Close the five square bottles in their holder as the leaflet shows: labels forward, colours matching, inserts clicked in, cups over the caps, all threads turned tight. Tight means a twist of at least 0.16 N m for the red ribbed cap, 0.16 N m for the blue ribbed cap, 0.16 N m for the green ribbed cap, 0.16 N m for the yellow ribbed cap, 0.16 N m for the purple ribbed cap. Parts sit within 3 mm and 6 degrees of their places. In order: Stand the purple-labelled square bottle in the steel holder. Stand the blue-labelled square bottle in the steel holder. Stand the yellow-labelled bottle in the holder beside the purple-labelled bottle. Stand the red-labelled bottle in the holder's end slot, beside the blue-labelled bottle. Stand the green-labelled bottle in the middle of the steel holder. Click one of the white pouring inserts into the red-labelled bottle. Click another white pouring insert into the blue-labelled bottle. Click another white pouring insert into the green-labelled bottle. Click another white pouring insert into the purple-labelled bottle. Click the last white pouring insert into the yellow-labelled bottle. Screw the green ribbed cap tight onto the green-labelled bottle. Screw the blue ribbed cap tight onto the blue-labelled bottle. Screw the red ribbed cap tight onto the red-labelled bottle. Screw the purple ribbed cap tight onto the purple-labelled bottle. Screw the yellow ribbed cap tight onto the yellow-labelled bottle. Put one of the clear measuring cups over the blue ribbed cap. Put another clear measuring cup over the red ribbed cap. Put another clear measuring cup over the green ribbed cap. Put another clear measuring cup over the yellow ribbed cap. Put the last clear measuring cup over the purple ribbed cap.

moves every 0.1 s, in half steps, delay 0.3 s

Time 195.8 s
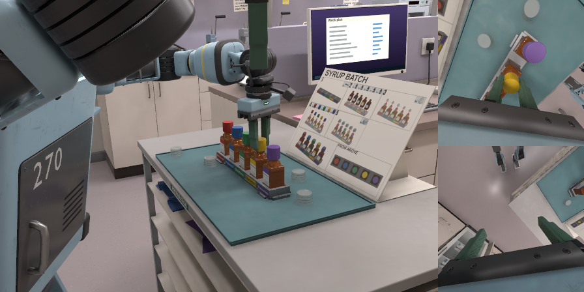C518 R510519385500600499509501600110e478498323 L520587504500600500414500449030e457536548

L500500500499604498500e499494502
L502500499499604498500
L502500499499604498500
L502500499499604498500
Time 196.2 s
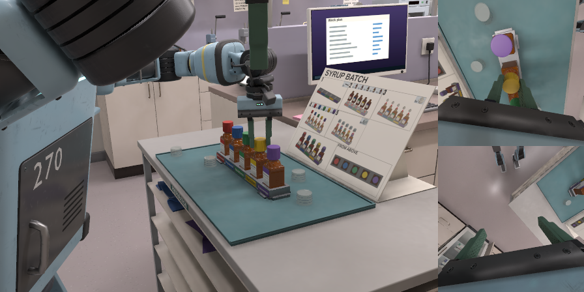C518 R510519385500600499509501600110e478498323 L521587504499600500403499523030e457536548

L501500498499604498500
L501500498499604498500
L499500498499604498500
L499500498499600498500e496494501
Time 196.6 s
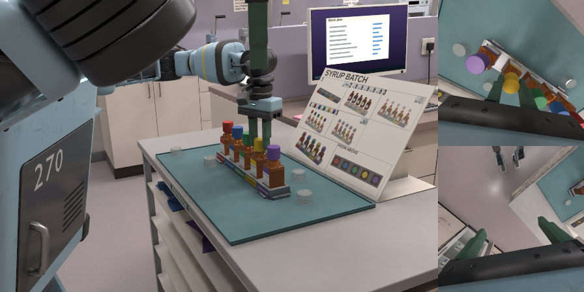C518 R510518385500600499509501600110e478498323 L521587504499600500447500585030e457536548

L501500498498580499500
L501500498498554499500
L501500498498530499500
hold
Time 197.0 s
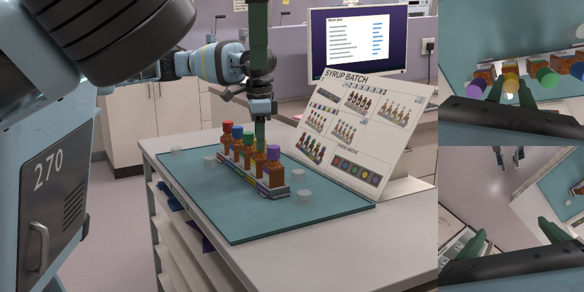C518 R510518385500600499509501600110e478497323 L521587504500600501517499599030e457535548

hold
hold
hold
hold
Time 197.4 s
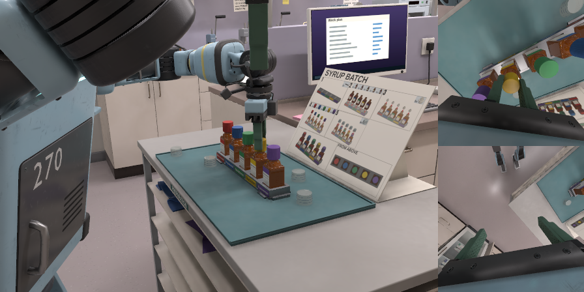C518 R510519385500600499509501600110e478498323 L521587504500600500532500595030e457535548

L499500498500506500516
hold
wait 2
L501492502500502500510
L500478500
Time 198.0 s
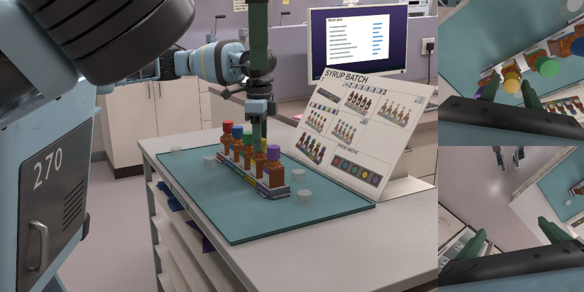C518 R510519385500600499509501600110e478498323 L521587504500600500534500594046e457535548

L494458508500498500500
L481438522500492500500
L461438545498482501500
L440462567498472501500
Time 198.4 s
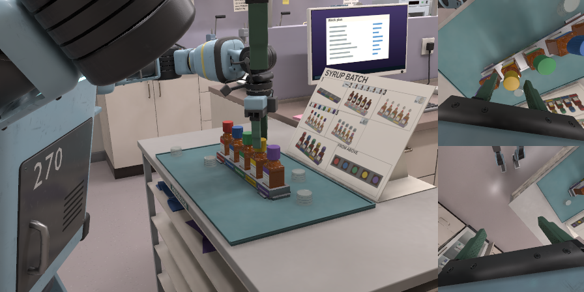C518 R510519385500600499509501600110e478498323 L520582504500600500534500594056e457534548

L430486582500466500500
L425496586501464502500
L427504585501462502500
L428516583500462500500
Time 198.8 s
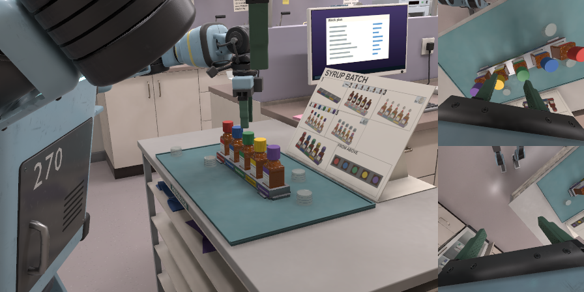C518 R510519385500600500509500600110e478498323 L509574518501600500516500599056e442531555

L431534578500462500500e405496509
L439556571500464500500e413496502
L455576554500470500500e439494499
L470588534501478502500e468496499
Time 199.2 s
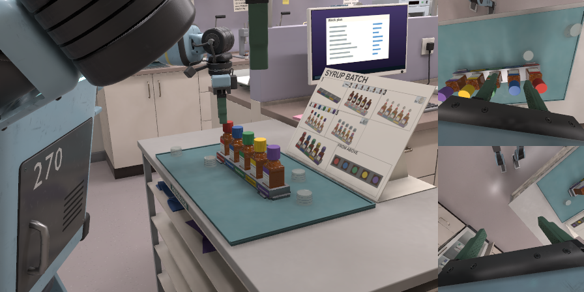C518 R510519385500600500509500600110e478498323 L493577535500600500488500599056e419528558

L488578516500486500500
L495558505
L499532502
L500512500
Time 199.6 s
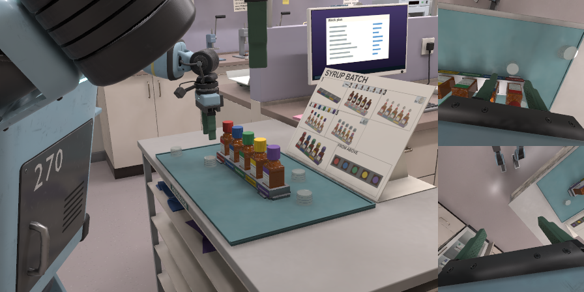C518 R510518385500600499509500600110e478498323 L486594543500600500471500596056e411528558

hold
hold
hold
L500514500
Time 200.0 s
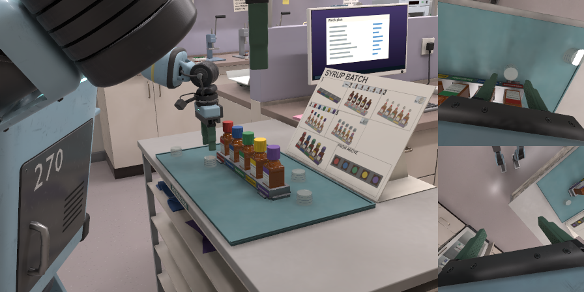C518 R510519385500600499509501600110e478498323 L486598544500600500470500596056e412528558

L500528500
L500542500
L500546500
L500536500
L500522500
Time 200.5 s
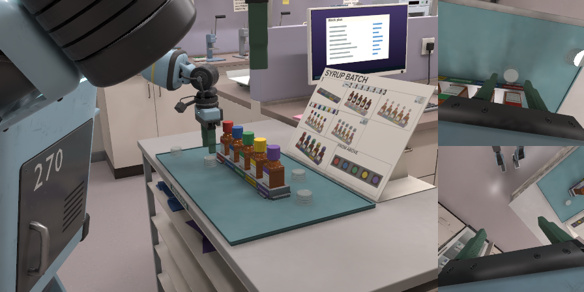C518 R510519385500600499509501600110e478498323 L486602543500600500471500596056e413528558

L500510500
hold
hold
L500500500500500500474
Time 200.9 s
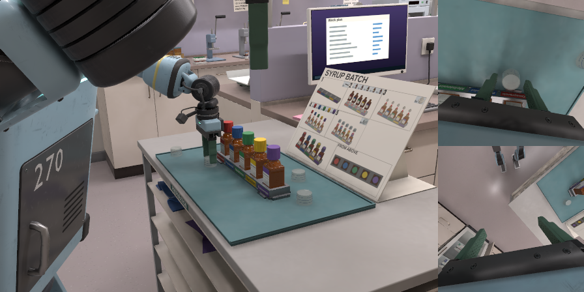C518 R510519385500600499509501600110e478498323 L486609543500600500470500596056e415528558

hold
hold
hold
hold
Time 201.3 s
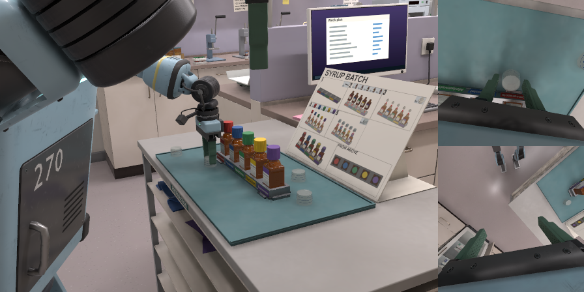C518 R510519385500600499509501600110e478498323 L486609543500600500470500596038e415528558

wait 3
L500486500
L500466500
L502436499
L504412499500498500500e483500499
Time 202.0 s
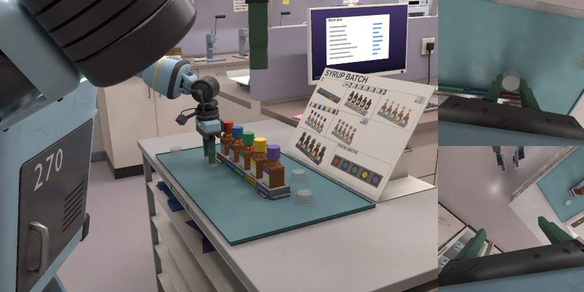C518 R510519385500600499509501600110e478498323 L486608543500600500470500596036e414528558

L509396495e494504500
L519392493501498502500
L538398487501496502500
L555416482
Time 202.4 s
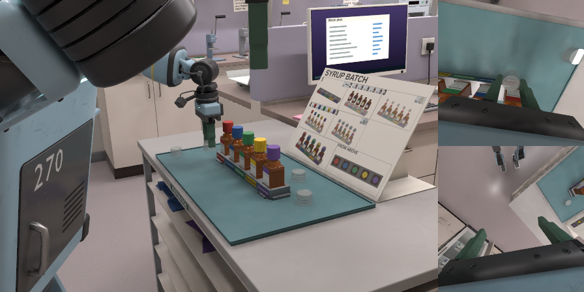C518 R510519385500600499509501600110e478498323 L487591543501600500470500595036e411528558

L578448475500498500500
L585484471500498500500
L564510477500498500500
L534518488
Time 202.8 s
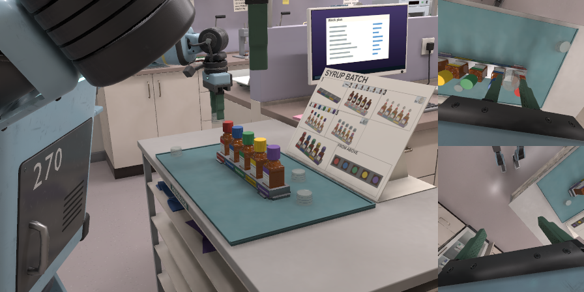C518 R510519385500600499509501600110e478498323 L498573540500600500468500595036e424529558

L512512497
hold
hold
hold
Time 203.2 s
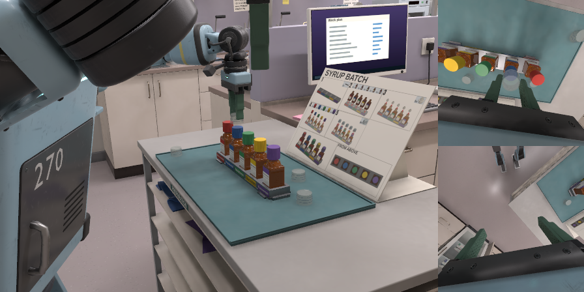C518 R510519385500600499509501600110e478498323 L508575536500600500467500594036e433530557

L500512500
L500522500
L500532500
L500534500
